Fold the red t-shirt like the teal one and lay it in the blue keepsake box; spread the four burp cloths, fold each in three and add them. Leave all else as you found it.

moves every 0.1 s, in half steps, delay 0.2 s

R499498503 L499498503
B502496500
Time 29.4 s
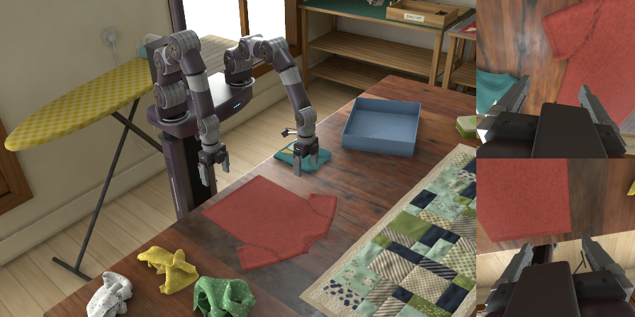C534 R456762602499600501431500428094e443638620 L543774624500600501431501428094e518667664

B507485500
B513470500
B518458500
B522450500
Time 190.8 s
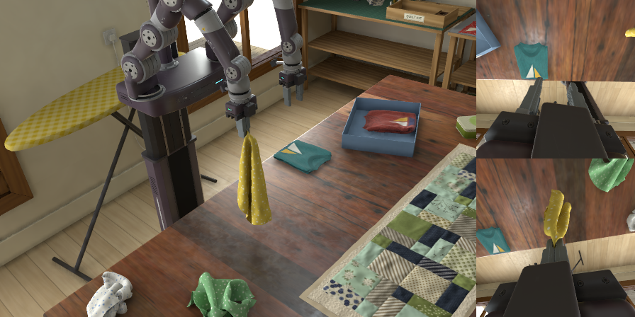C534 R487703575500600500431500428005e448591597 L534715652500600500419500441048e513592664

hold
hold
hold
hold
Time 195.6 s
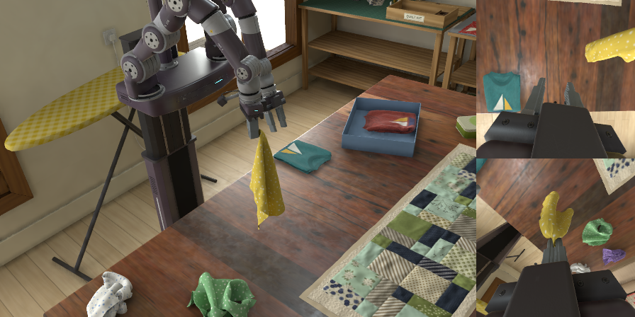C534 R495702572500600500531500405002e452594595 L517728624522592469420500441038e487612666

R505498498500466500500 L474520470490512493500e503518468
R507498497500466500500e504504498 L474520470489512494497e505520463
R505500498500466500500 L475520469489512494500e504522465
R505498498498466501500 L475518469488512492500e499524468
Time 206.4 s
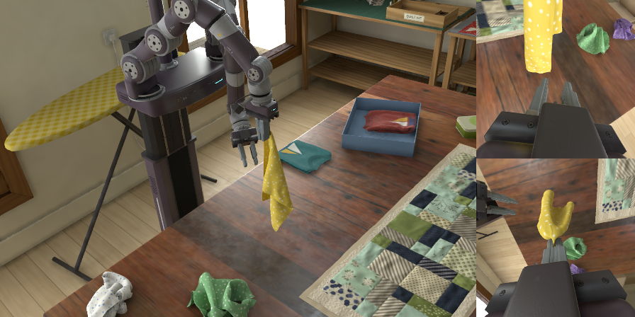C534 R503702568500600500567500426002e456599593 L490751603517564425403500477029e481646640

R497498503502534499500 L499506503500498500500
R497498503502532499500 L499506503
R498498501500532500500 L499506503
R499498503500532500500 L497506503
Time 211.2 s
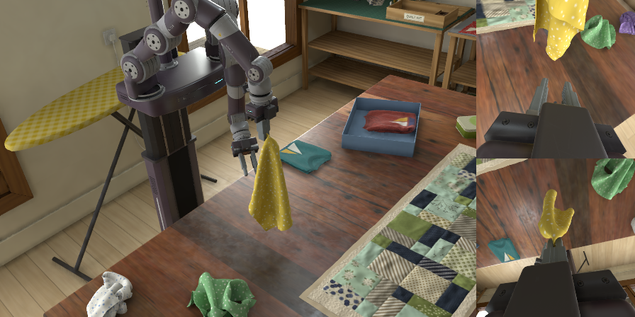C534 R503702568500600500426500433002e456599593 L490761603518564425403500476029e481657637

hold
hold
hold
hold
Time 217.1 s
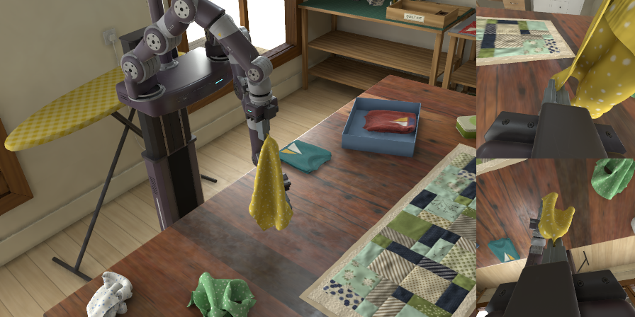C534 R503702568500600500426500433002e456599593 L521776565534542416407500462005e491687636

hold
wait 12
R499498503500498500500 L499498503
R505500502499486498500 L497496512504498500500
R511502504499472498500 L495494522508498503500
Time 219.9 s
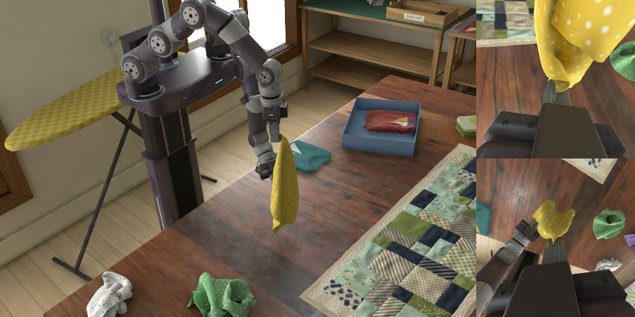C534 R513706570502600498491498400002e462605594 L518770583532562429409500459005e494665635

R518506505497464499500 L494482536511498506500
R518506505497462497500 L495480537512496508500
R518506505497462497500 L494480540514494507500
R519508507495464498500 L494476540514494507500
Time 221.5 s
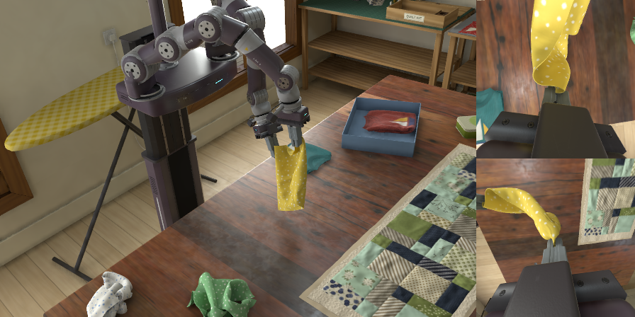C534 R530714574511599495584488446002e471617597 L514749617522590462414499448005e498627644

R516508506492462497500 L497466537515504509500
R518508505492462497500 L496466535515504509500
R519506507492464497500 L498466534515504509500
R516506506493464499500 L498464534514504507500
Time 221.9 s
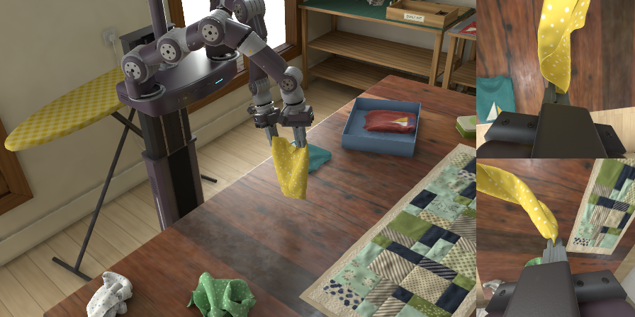C534 R534717575514599494595485471002e473619597 L513742625517595472414500450005e498618649

R516506506493464499500 L498462534514502507500
R516506506492462497500 L497462532515504509500
R514508507492462497500 L499462531517504508500
R516506506492464497500 L499462531517504508500
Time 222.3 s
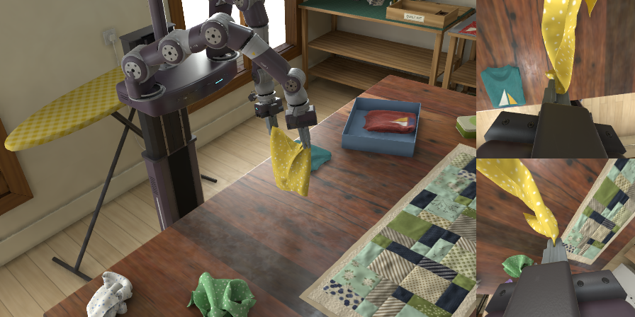C534 R538718576516598493599484498002e474622598 L513735632511598481413500452005e499609653

R516506506493464499500 L498462529515504509500
R514506507493464499500 L498462529514504507500
R511506506495470498500 L500470524511502506500
R506504504495476498500 L499474518509502505500
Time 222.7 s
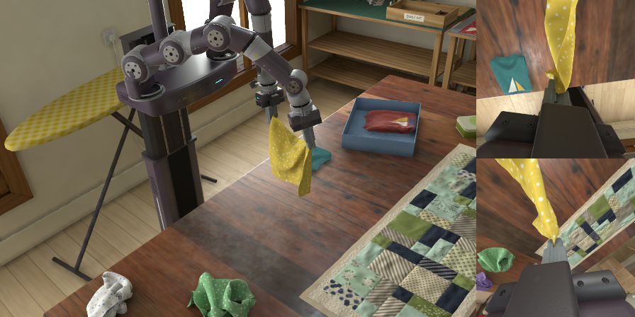C534 R542720577519598493595483526002e476625599 L513727639504600492411500455005e502600652

R506502504495480498500 L498476516509502505500
R505500502497484499500 L498484514508502503500
R501500502 L495494509
L497498503
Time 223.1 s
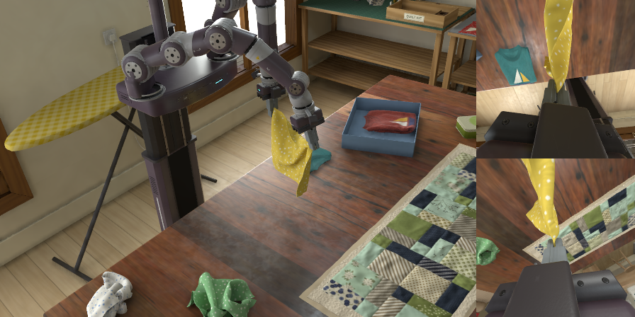C534 R545721578522597493589483542002e476626599 L513721643501600499410500456005e506595651

hold
R496498502500498500500
hold
hold
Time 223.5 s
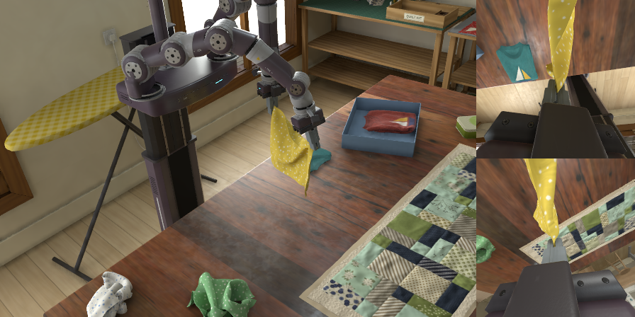C534 R545722578522597493588483544002e476627599 L513721643501600500410501456005e506594650

hold
hold
hold
hold
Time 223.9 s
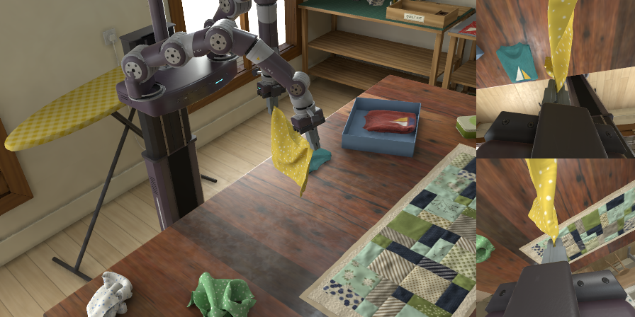C534 R545722578522597493588484545002e476627599 L513721643501600500410501456005e506594650

hold
hold
hold
hold
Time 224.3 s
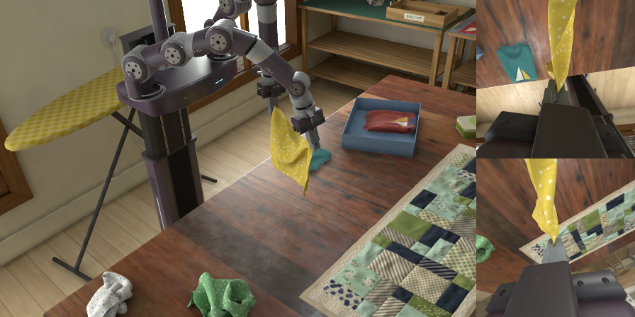C534 R545722578522597493588484545002e476627599 L513721643501600500410501456005e506594650

hold
hold
hold
hold
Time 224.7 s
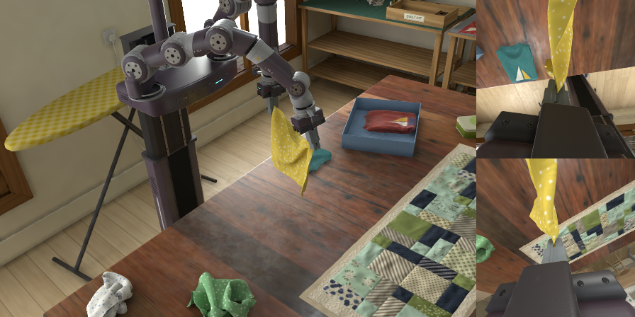C534 R545722578522597493588484545002e476627599 L513721643501600500410501456005e506594650

hold
hold
hold
hold
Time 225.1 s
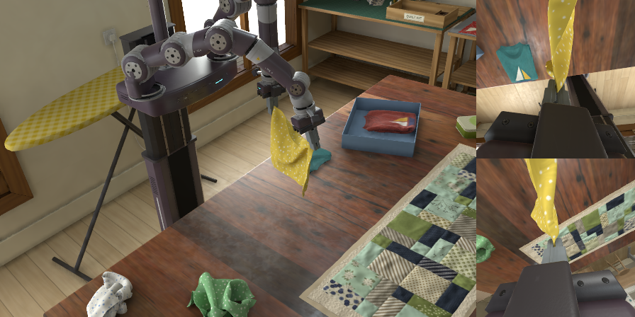C534 R545722578522597493588484545002e476627599 L513721643501600500410501456005e506594650

hold
hold
hold
hold
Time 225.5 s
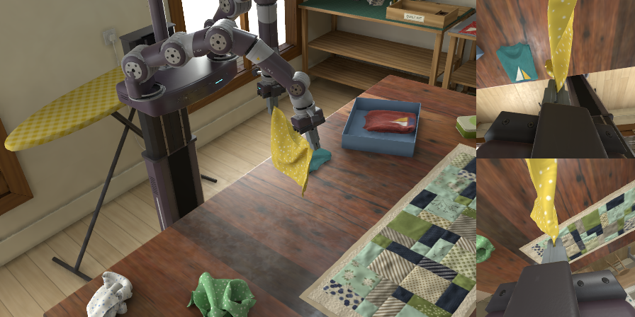C534 R545722578522597493588484545002e476627599 L513721643501600500410501456005e506594650

hold
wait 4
R497510499e502506499 L494510505e502512499
R497522499e504518498 L492522510
R498528501 L489530516
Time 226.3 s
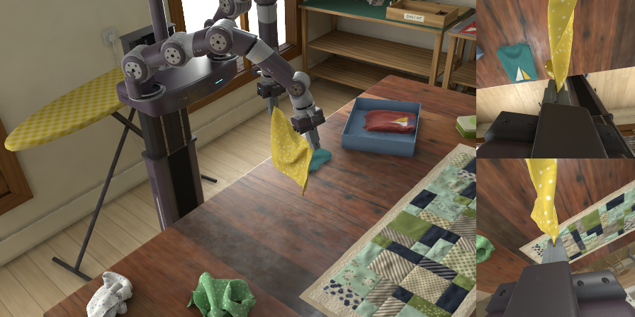C534 R545722578522597493588484545002e477627599 L513721643501600500410500456005e506595650

R496528502 L488530516
R498524501 L489528516
R497528499 L489528516
R498528501 L489528516
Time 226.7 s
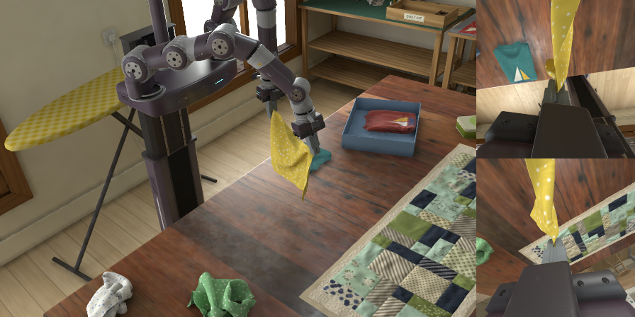C534 R545728578521597494588484545002e478632599 L512727646501600500410500456005e505602653

R498526501499500498500 L490526513
R496514502 L493514508
L495504504
hold
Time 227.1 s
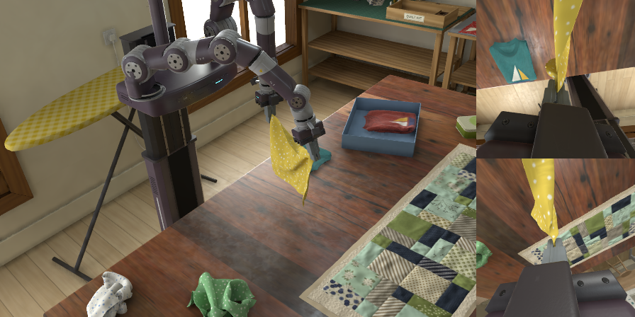C534 R545734578522597493588484545002e479636598 L511733648500600500410500456005e503607655

R497498499
hold
hold
hold
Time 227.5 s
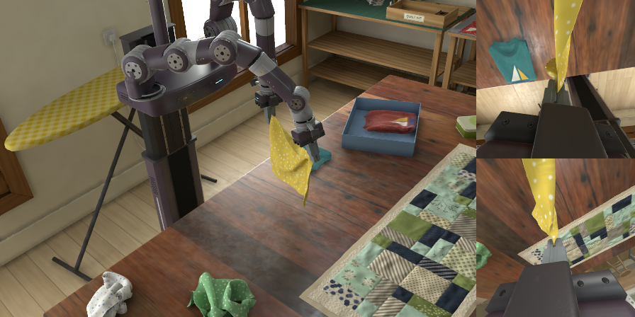C534 R545734578522597493588483545002e479636598 L511733649500600500410500456005e503607655

hold
R477500493499502498500 L481500493503502501500
R458502484497504499500 L466502487505504502500
R448504477497504499500 L457504482508506503500
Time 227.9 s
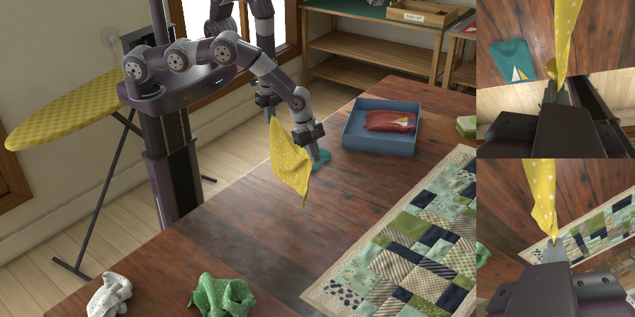C534 R545734578522597493588483545002e478634598 L511733649500600500410500456005e503607654

R447504475497504499500 L455504483508506503500
R448504477499504498500 L458506484508506503500
R451504478499504498500 L460506485506506504500
R451506478497504499500 L461508487506504504500
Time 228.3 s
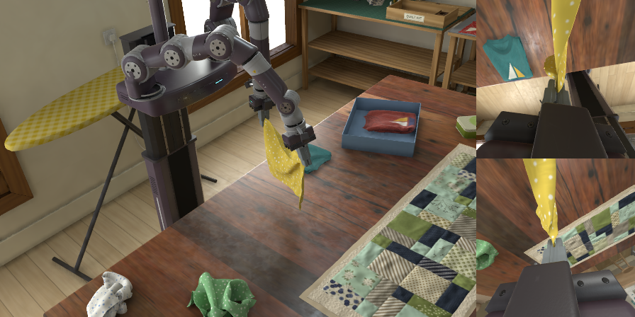C534 R535735573523597491589483542002e475628595 L502734645499600506408501460005e498608647

R452506480497502497500 L459508488506504504500
R449506479497504497500 L459508486506506504500
R451504478 L459506486506506504500
R451506478497504499500 L459508486508506503500
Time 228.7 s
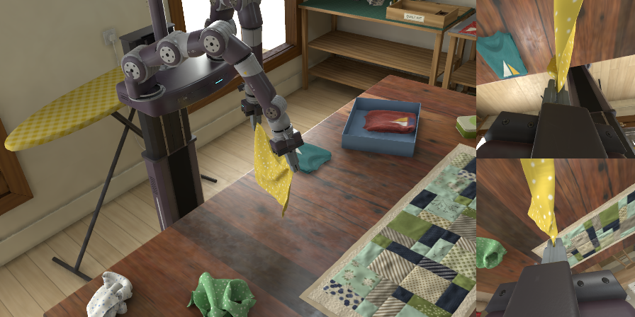C534 R526737569525596489590482540002e473625592 L496736642497599511407501463005e495609640

R451506478497504499500 L461510487508506503500
R451508478497504497500 L460510489507506501500
R453506477495504498500 L460508489507506501500
R453506477495504498500 L462508489506506499500
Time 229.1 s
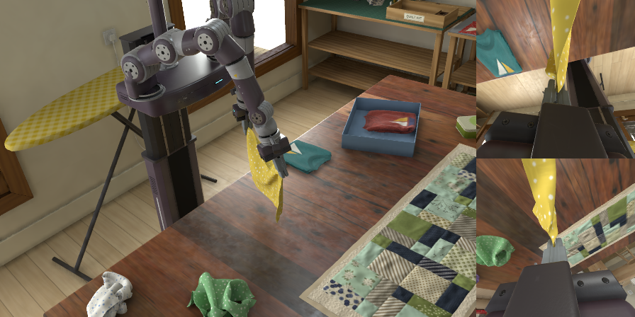C534 R515738564526596486591481537002e469622587 L486737637495598517405501467005e487612628

R454506481496504500500 L464508488508506499500
R453508479496506500500 L463508486508506499500
R451510478493506499500 L462508484508506499500
R451510478493504499500 L460510485508506499500
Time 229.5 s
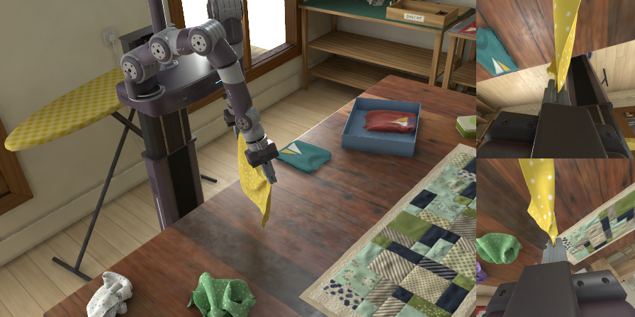C534 R505740559527595484591480535002e465621583 L478739634497597523404504472005e478615623

R449510479495504498500 L461510487508508499500
R450510481496504500500 L460510485506508499500
R452508480496504500500 L460510485505506498500
R452510480496506500500 L461510487507506497500
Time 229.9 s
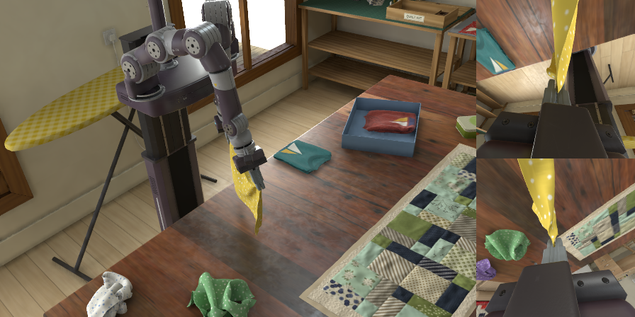C534 R495743554528594479592480533002e462621578 L470741631500596529403507477005e469618621

R454510481495506498500 L464510488508506499500
R469508490 L476506491504504500500
R488502497e376566599 L490502498
Re381562606
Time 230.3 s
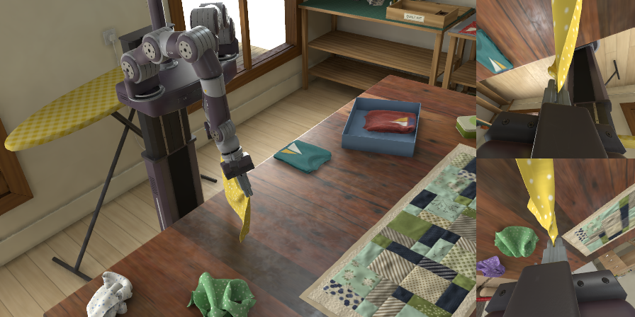C534 R485745550527593475593480530002e458623574 L463744627503594534402510482005e461622619

Re381562606
Re381562606
Re380562604
Re380562604
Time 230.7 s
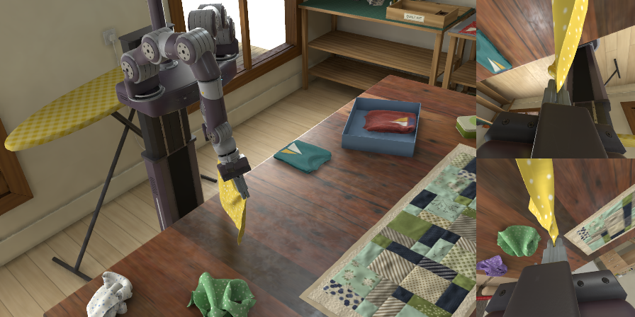C534 R485745549527593475593481530002e458623574 L462744627503594534402510482005e461622619

hold
hold
hold
hold
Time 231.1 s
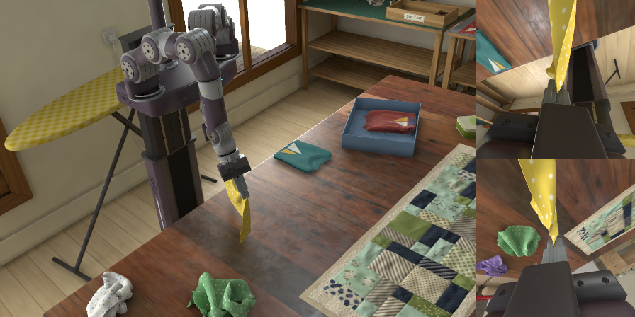C534 R485745549527593475593481530002e458623574 L462744627503594534402510482005e461622619

hold
hold
hold
hold
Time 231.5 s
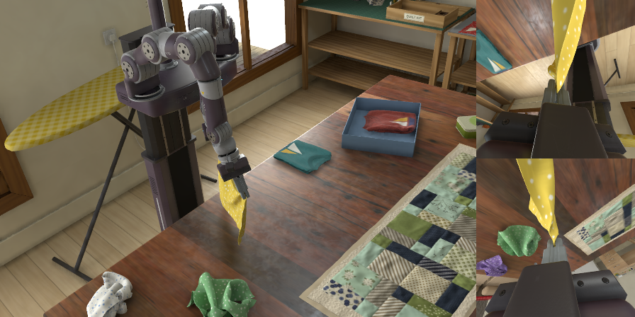C534 R485745549527593475593481530002e458623574 L462744627503594534402510482005e461622619

hold
hold
hold
hold
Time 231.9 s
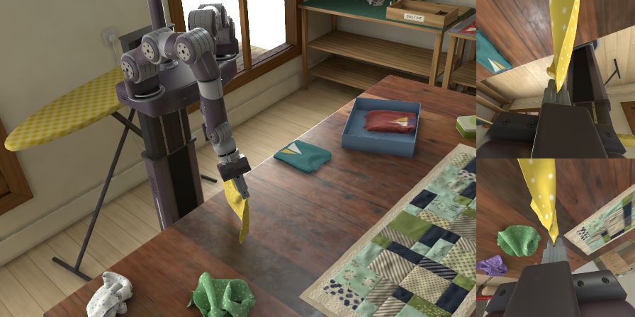C534 R485745549527593475593481530002e458623574 L462744627503594534402510482005e461622619

hold
R504508505 L504510505
R511518506501500497500 L510522507
R516524506 L515528509499500503500
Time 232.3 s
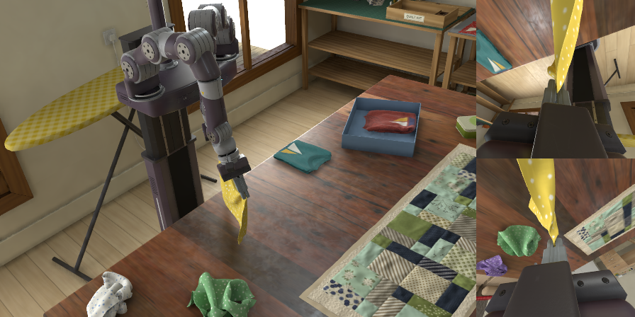C534 R485745549527593475593481530002e458624574 L462744627503594534402510482005e461623619

R519524509501500497500 L519526509
R526522510501498497500 L526524510500500504500
R532522512501498497500 L533524514500500504500
R537520514500500496500 L537522514498500505500
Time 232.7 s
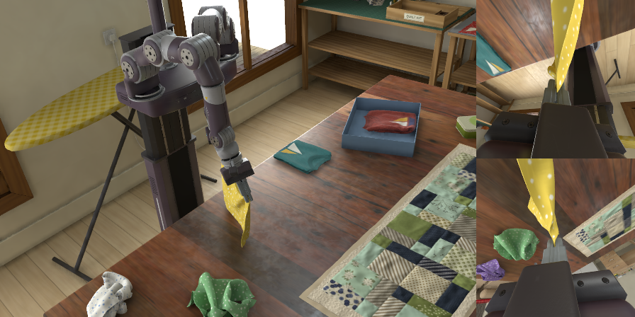C534 R488750550529593476593479530002e460628574 L465749628502594534402508482005e464627617

R540520515500500496500 L540520515498500505500
R540518515500500496500 L539518513498500505500
R537516514502500495500 L539518513497498503500
R537514514501498493500 L539516513495498504500
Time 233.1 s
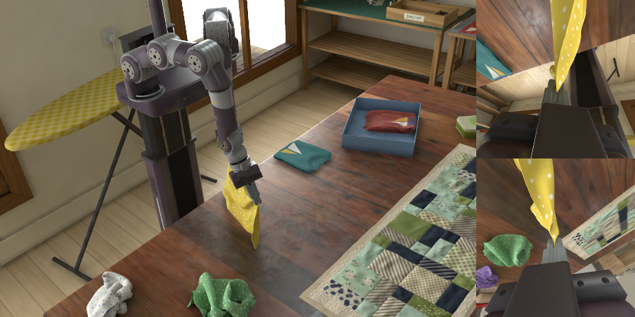C534 R496756552531592476592477531002e465635577 L474755631497594534402503481005e476632616

R537512514 L536514512495500504500
R537512514500500496500 L537514514495500504500
R537514514500500496500 L537514514495500504500
R539514513499500494500 L539516513495498504500
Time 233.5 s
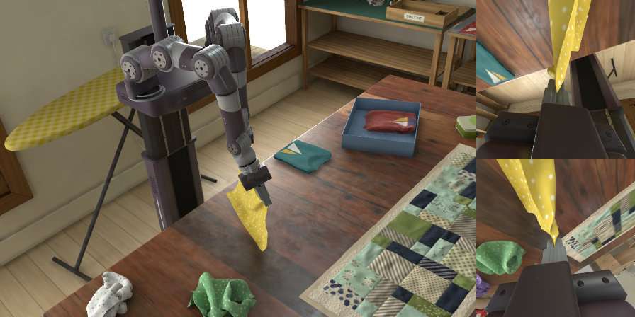C534 R504759555534591477591474531002e469640579 L482758633493595531402499481005e486635617

R540516515501498493500 L539518513495500504500
R540518515 L539518513495500502500
R541518514500498496500 L541520512495500502500
R541518514500500496500 L541520512495498502500
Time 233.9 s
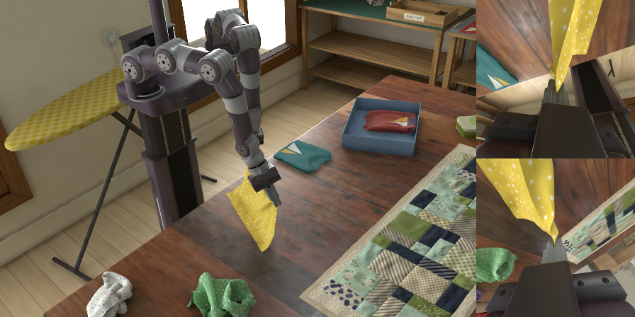C534 R513763557538590478590470531002e472645582 L490762635489595528402495480005e497639620

R539518513502500495500 L539518513495498502500
R524510509 L524512509496500502500
hold
hold
